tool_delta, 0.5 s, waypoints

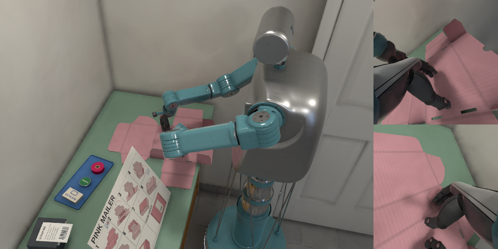R -84 1229 1260, 12 93 -34, -32 36 88, 45, tips 15 17 124, 21 77 126, 4 77 125. L -8 1233 1163, 0 100 0, 13 0 -99, 79, tips 15 0 125, 21 -94 126, 4 -94 125. Base. Camera 2085, 1 68 73, 100 -1 0

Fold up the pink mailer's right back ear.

R480483459487495483484t500509501i500491500m501490501 L499500500500500500517t501512498i500489498m500488500 B500500500
